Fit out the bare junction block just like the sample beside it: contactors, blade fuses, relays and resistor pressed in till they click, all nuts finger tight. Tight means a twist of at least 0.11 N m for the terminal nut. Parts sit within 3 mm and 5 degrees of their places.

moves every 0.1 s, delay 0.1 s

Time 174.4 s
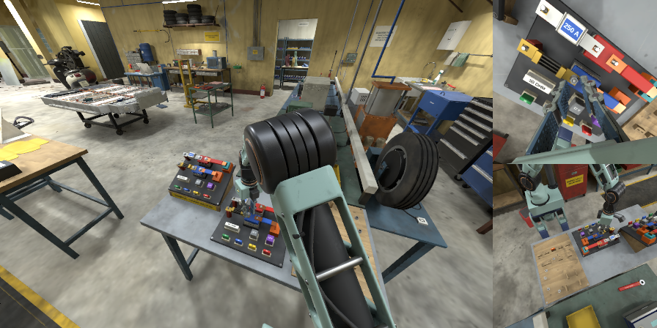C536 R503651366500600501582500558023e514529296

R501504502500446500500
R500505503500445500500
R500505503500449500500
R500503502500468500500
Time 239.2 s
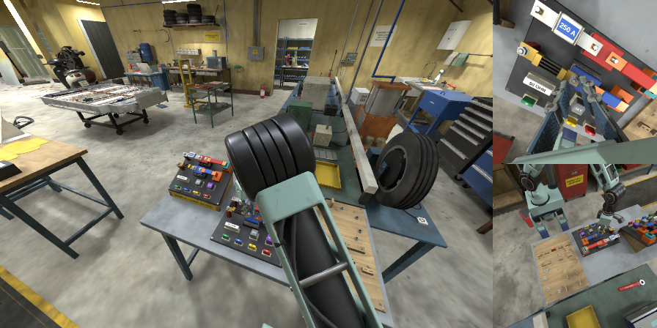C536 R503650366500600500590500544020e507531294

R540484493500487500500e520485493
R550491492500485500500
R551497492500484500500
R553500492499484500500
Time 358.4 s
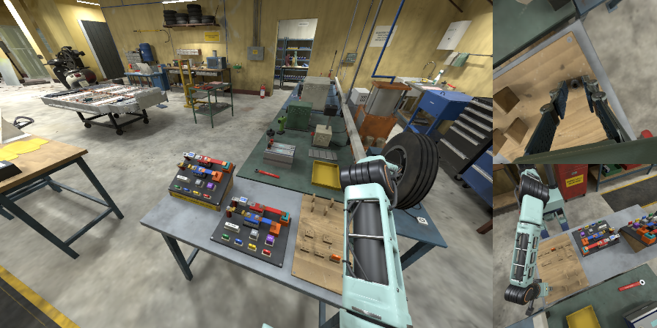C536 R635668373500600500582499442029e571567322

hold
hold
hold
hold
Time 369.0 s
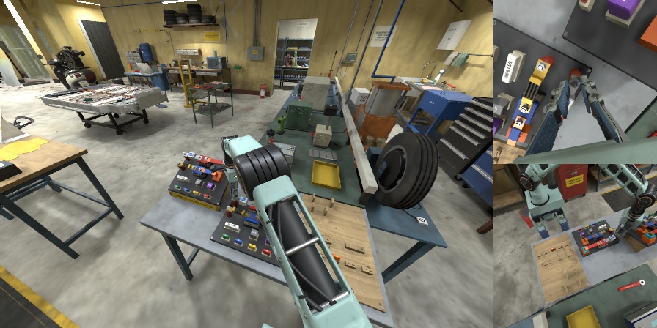C536 R485651392500600500445500583022e510552313

R500502500500456501500
R499501500500478501500
R500501500500494500478
hold
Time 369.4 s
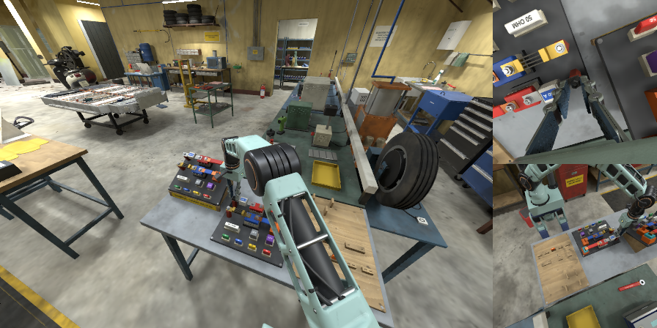C536 R485652392500600500411500545022e512551314

hold
hold
hold
hold
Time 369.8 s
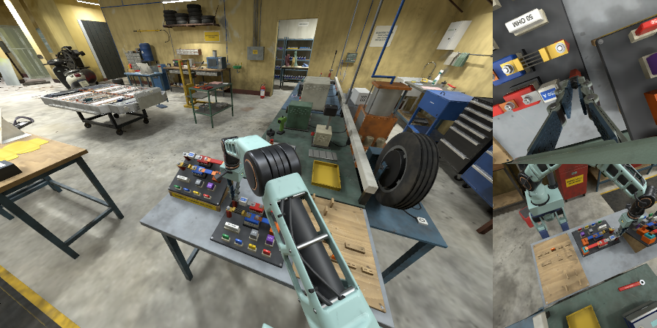C536 R485652392500600500411500545012e512551314

R500500500500513500500e494500498
R500500500500536500500
R500500500500553500500
R500500500500557500500
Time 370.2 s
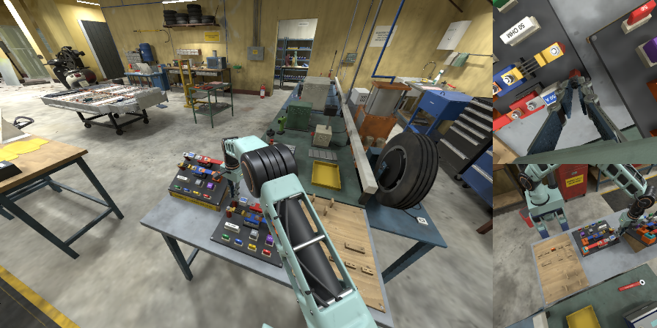C536 R485652392500600500425500566012e510552314

R500500500500557499500
R500500500500557499500e486504495
R500500500500558500500
R500500500500558500500
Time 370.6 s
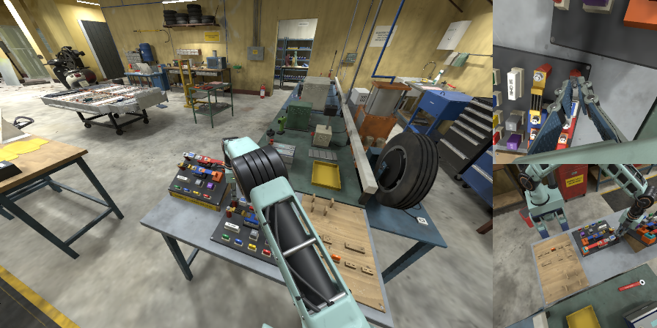C536 R485652392500600500512500599012e504553311

R500500500500557499500e487505495
R500500500500557499500
R500500500500558500500
R500500500500557500500e488506496
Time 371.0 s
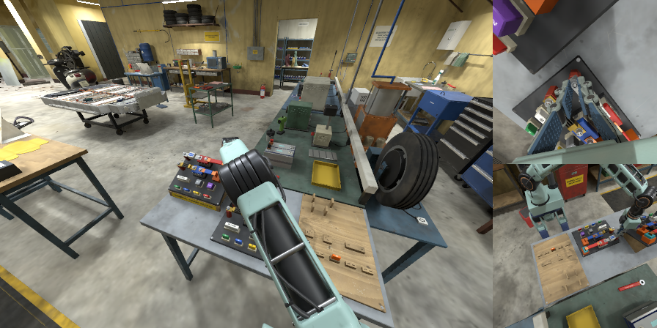C536 R485652392500600500584500554012e500555310

R500500500500558500500
R500500500500557499500
R500500500500558500500
R500500500500558500500e489507496
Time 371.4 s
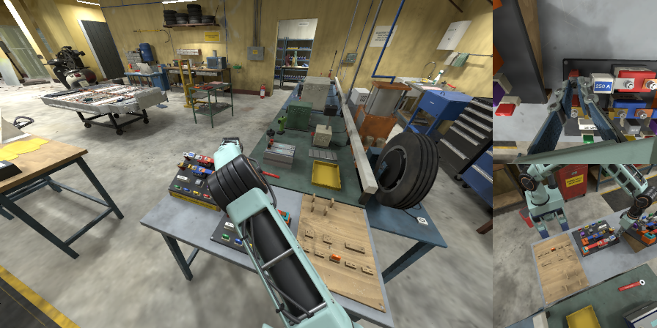C536 R485653392500600500598500481012e496557308

R500500500500558500500
R500500500500557499500
R500500500500557500500
R500500500500557500500e491509497
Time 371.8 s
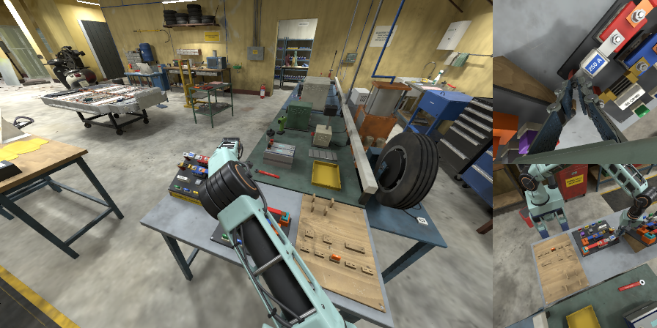C536 R485653392500600500548500412012e492560307

R500500500500558500500
R500500500500558499500
R500500500500557499500
R500500500500558500500e492509498
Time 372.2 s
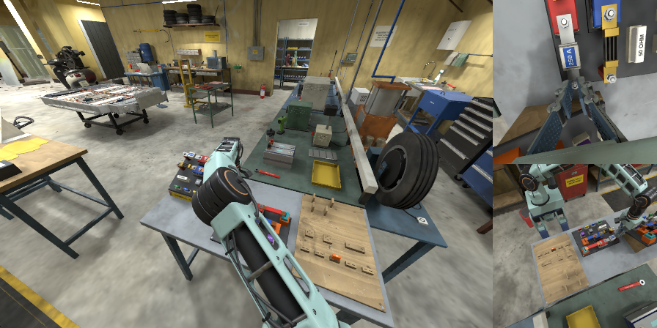C536 R485653392500600500464500407012e488563306

R500500500500545500500
R500500500500522499500
hold
R500500500500500500500
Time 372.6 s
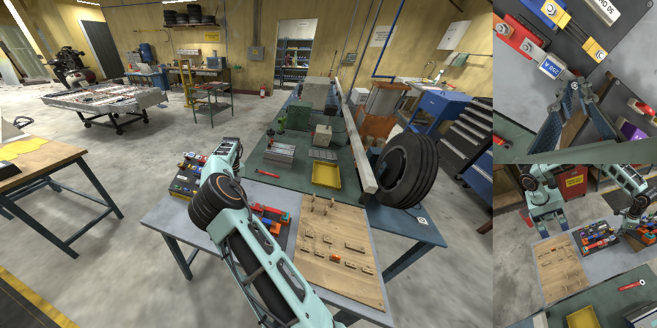C536 R485653392500600500416500445012e486566305

hold
R500500500500500500510
hold
hold
hold
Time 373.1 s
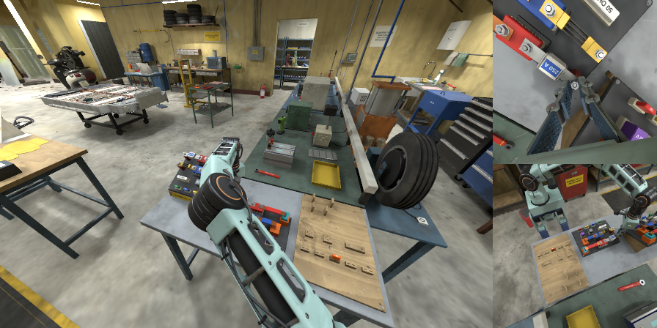C536 R485653392500600500416500446022e486566305

R500498500500487500500
R500496500500463500500
R501496500500448500500
R501498500500444500500e506493502
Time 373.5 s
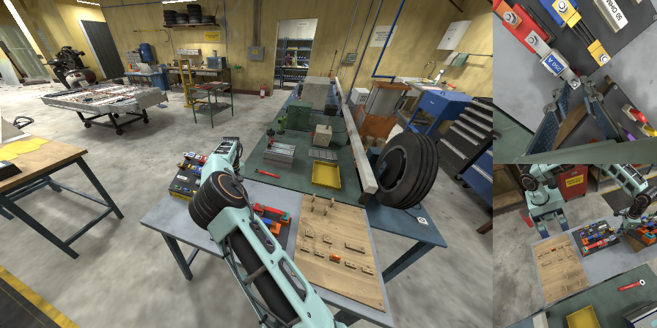C536 R485652392500600500441500419022e488563306

R500499500500442500500
R499500500500442500500
R500499500500443500500
R500500500500442500500e507494503
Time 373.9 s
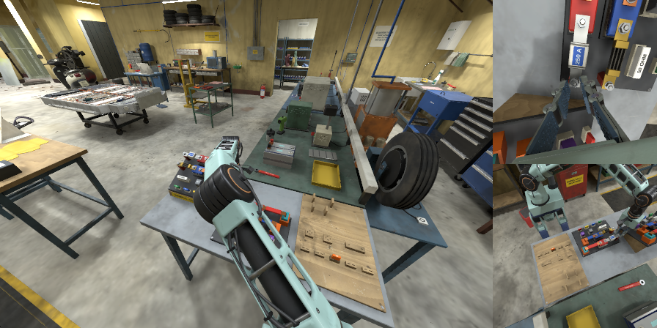C536 R485651392500600500512500401022e490560306

R500500500500442500500
R500500500500442500500
R500500500500442500500
R500500500500443500500e508495504
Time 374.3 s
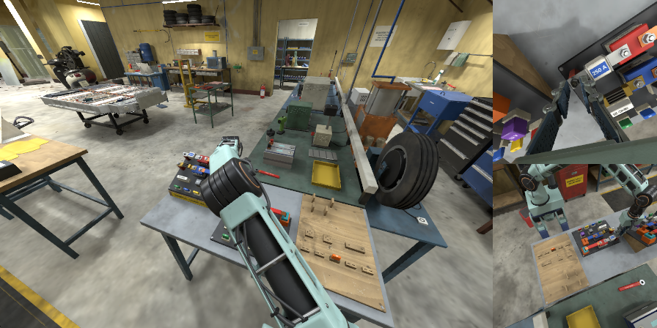C536 R485651392500600500589500455022e495556308

R500500500499442500500
R501500500500442500500
R501500500500442500500
R500499500500443500500e509496503
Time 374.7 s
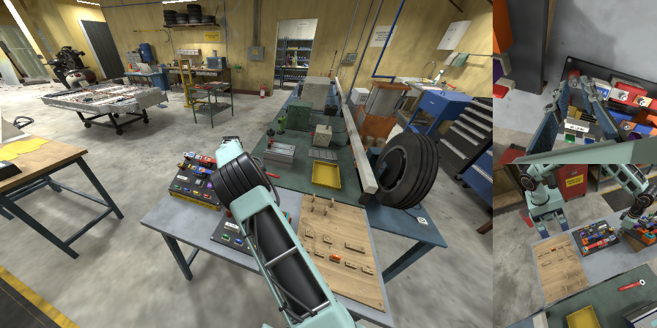C536 R485651392500600500591500540022e500554309

R499500500500443500500
R500500500500442500500
R500500500500443500500
R500500500500442500500
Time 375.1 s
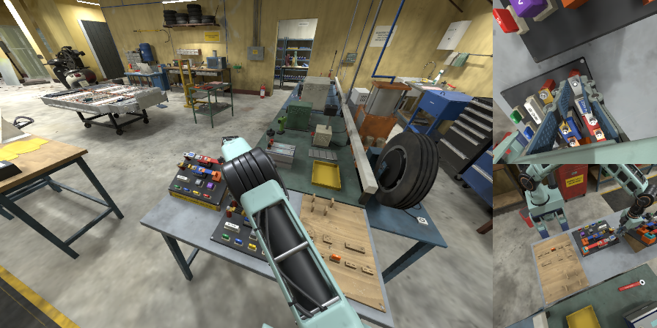C536 R485651392500600500539500592022e503553311

R500501500500443500500e509498504
R500501500500443500500
R500502500500443500500
R500503500500443500500
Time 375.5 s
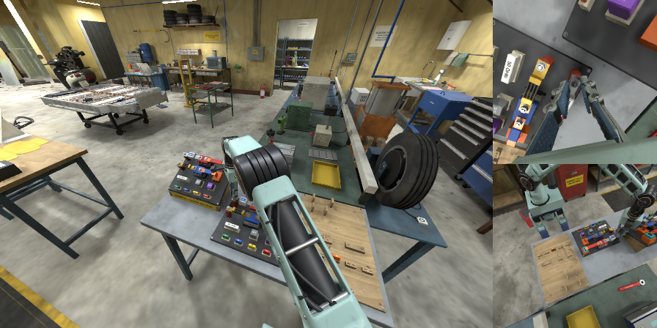C536 R485651392500600501454500589022e508552312

R500503500500456500500
R500501500500478500500
R500500500500494500478
hold
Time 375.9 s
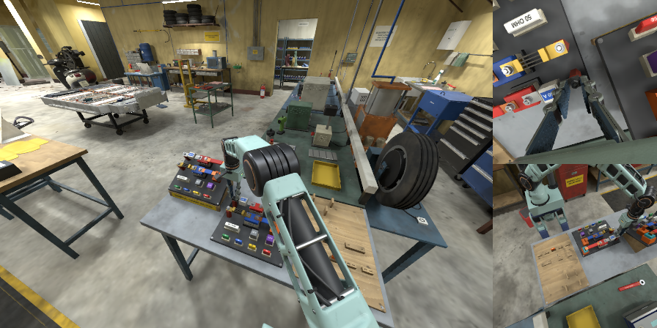C536 R485652392500600501411500545022e512551314

hold
hold
hold
hold
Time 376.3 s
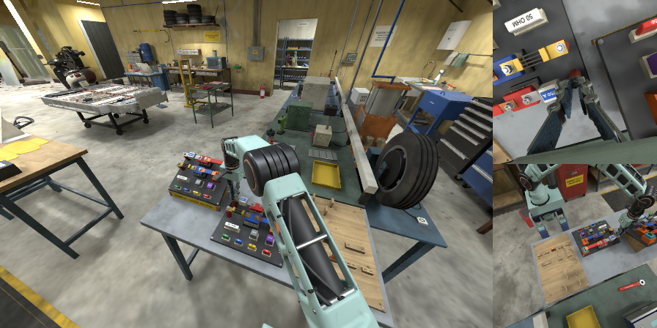C536 R485652392500600501411500545012e512551314

R500500500500513500500
R500500500500537500500e490501496
R500500500500552500500
R500500500500557500500
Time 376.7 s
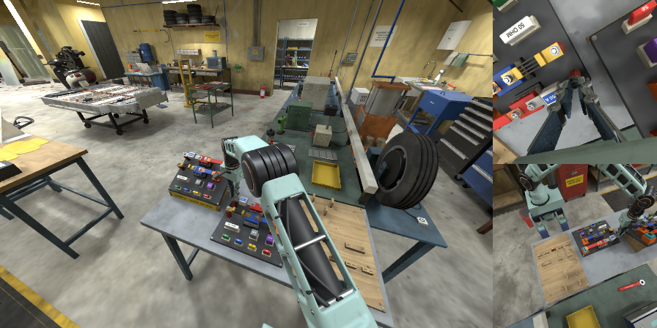C536 R485652392500600500433500574012e509552313

R500500500500557500500
R500500500500557500500e486504495
R500500500500558500500
R500500500500558500500
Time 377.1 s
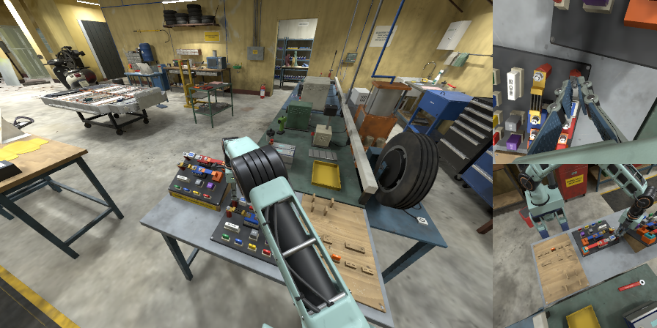C536 R485652392500600500501500600012e505553312

R500500500500557500500
R500500500500558499500
R500500500500557499500e487506496
R500500500500557500500
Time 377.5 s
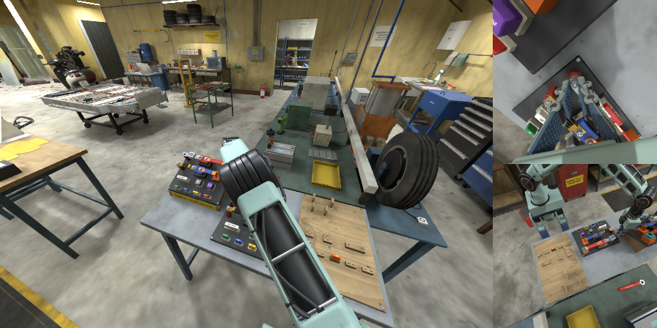C536 R485652392500600500578500563012e500554310

R500500500500558500500
R500500500500558500500e488508497
R500500500500557500500
R500500500500557500500
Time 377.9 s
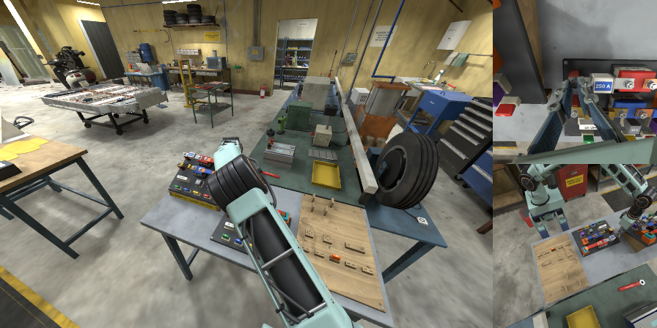C536 R485653392500600500598500481012e495557308

R500500500500558500500
R500500500500559500500
R500500500500559500500e489509497
R500500500500557500500
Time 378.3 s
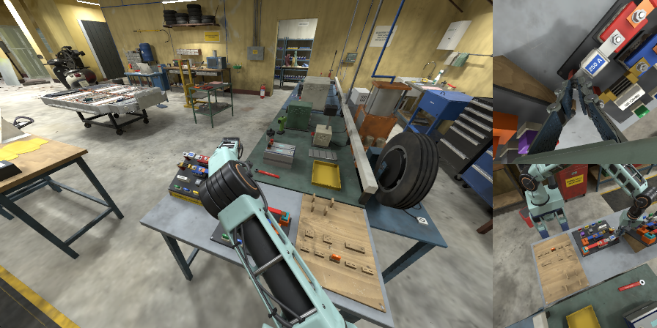C536 R485653392500600500538500408012e491561307

R500500500500557499500
R500500500500558499500
R500500500500558500500
R500500500500558500500e492510498
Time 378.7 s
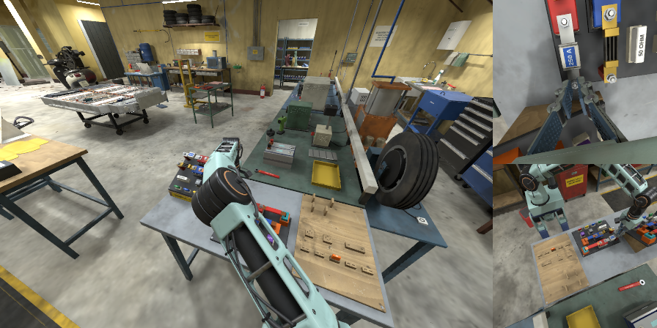C536 R485653392500600500464500407012e488563306

R500500500500545500500
R500500500500521499500
hold
R500500500500500500500
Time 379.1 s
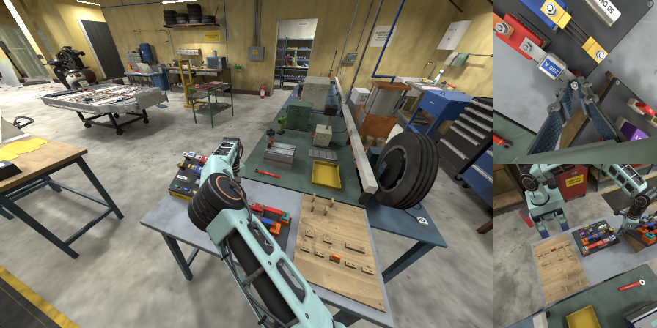C536 R485653392500600500416500446012e486566305

hold
hold
R500500500500500500510
hold
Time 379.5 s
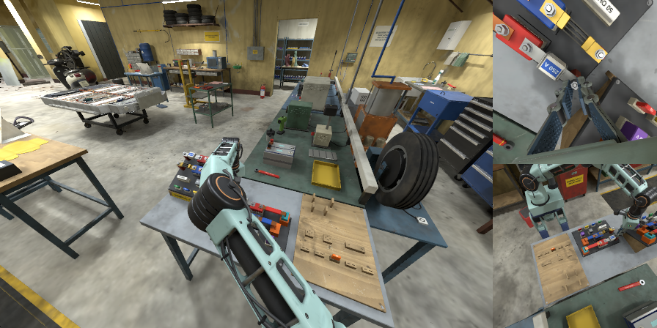C536 R485653392500600500416500445013e486566305

hold
hold
R500499500500487500500
R500496500500464500500
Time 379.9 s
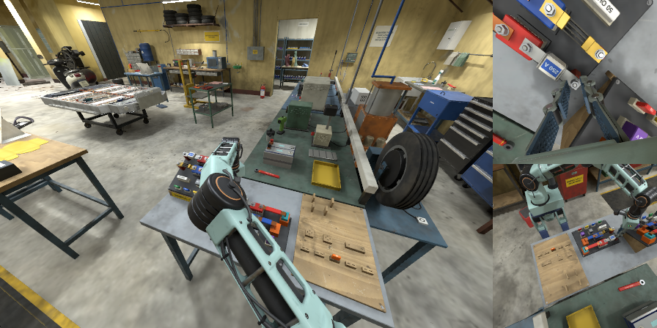C536 R485653392500600500416500445022e486566305

R500496500500448500500
R501498500500443500500e506493502
R500499500500443500500
R500500500500443500500
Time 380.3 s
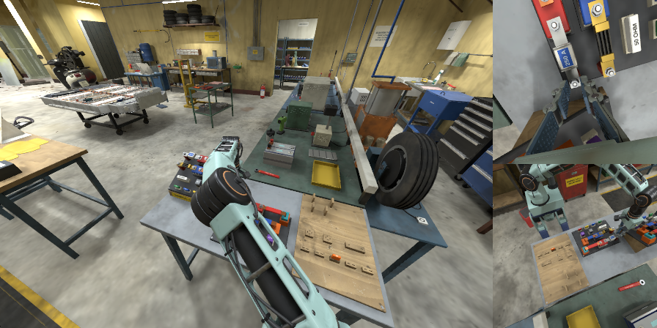C536 R485651392500600500470500405022e488563306

R500500500500443500500
R500500500500442500500e507494503
R500499500500442500500
R500500500500443500500
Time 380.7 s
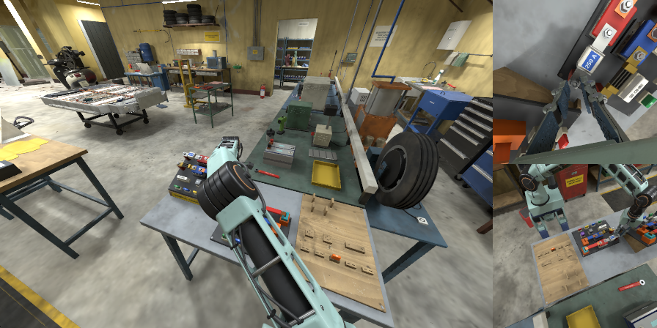C536 R485651392500600500554500416022e492559307

R500500500500442500500
R500500500500442500500e507495503
R500500500500442500500
R500500500499442500500
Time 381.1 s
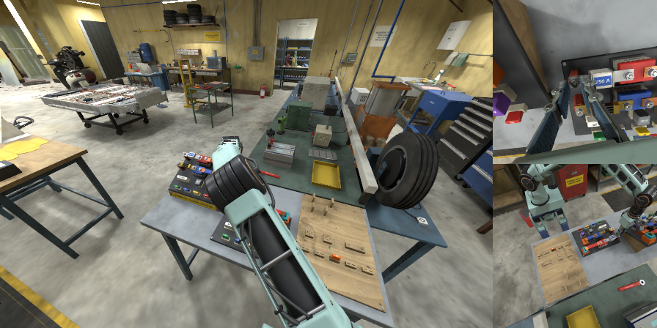C536 R485651392500600501599500486022e496556308

R501499500500443500500
R500500500500443500500
R499500500500443500500
R500500500500443500500e509496503
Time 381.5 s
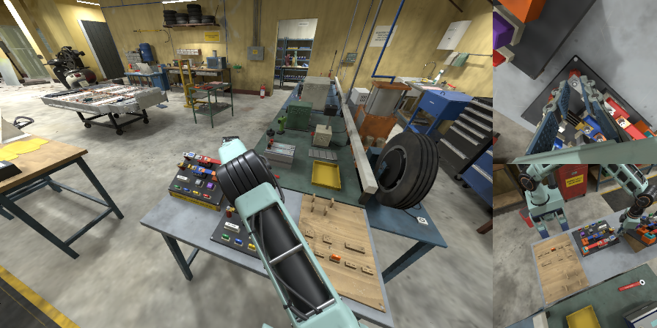C536 R485651392500600500566500575022e502553311

R501500500500443500500
R500500500500443500500
R500501500500443500500
R500502500500442500500e510499504
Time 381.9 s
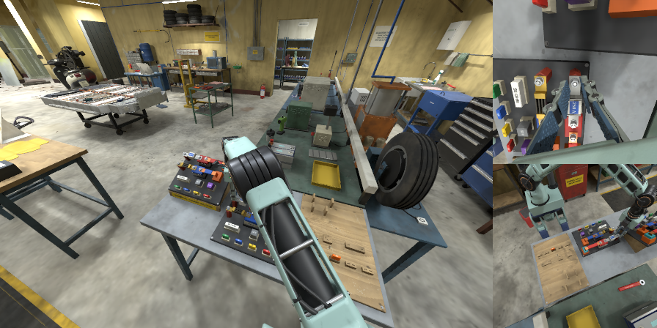C536 R485651392500600500496500600022e505552312

R500502500500443500500
R500503500500442500500
R500502500500456500500
R500501500500478500500
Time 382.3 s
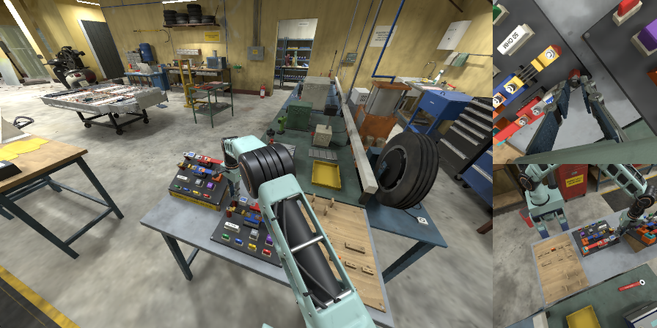C536 R485652392500600501421500561022e510551313

R500500500500495500478
hold
hold
hold
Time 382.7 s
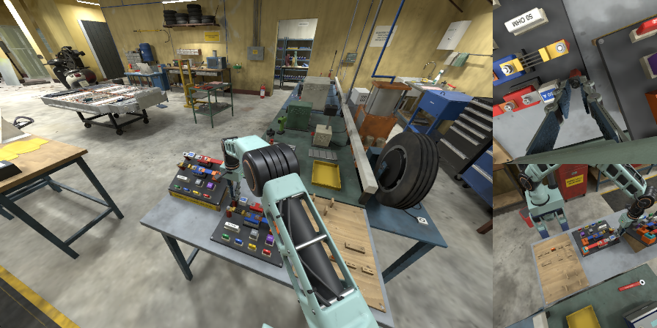C536 R485652392500600501411500545014e512551314

hold
hold
R500500500500513500500
R500500500500536500500e490501497
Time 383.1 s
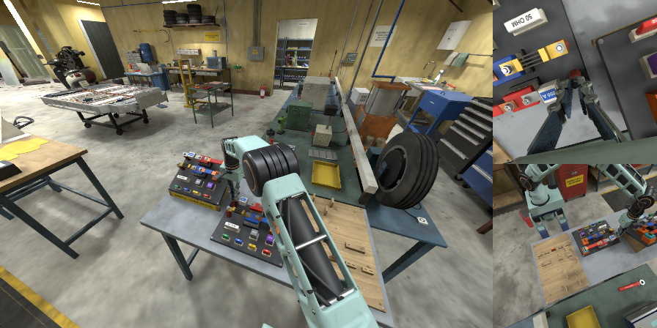C536 R485652392500600501412500547012e511552314

R500500500500552500500
R500500500500557500500
R500500500500558500500
R500500500500558500500e486504495
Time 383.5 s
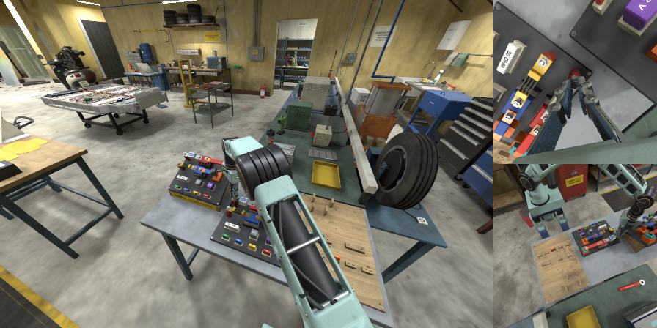C536 R485653392500600500470500595012e506552312

R500500500500557500500
R500500500500557500500
R500500500500557500500
R500500500500557499500
